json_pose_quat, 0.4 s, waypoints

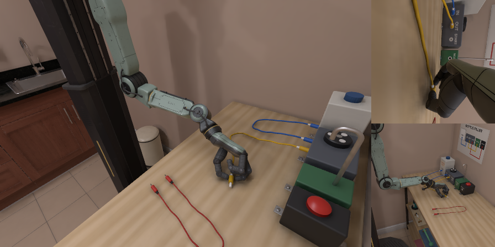R 566 -247 7, 7 -77 -64, 100 5 4, 7, tips 22 38 129, 24 76 131, 8 52 89, -14 48 79. Base. Camera 580 -653 520, -30 77 -56, 95 30 -9
{"arm": {"position": [0.566, -0.247, 0.007], "rotation": [0.320, 0.628, 0.652, -0.279], "gripper": 0.007, "thumb": [0.022, 0.038, 0.129], "index": [0.024, 0.076, 0.131], "middle": [0.008, 0.052, 0.089], "ring": [-0.014, 0.048, 0.079]}, "base": [0.000, 0.000, 0.000]}

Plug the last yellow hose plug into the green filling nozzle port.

{"arm": {"position": [0.566, -0.247, 0.005], "rotation": [0.320, 0.629, 0.652, -0.278], "gripper": 0.002, "thumb": [0.022, 0.041, 0.129], "index": [0.024, 0.071, 0.131], "middle": [0.008, 0.053, 0.089], "ring": [-0.014, 0.049, 0.079]}}
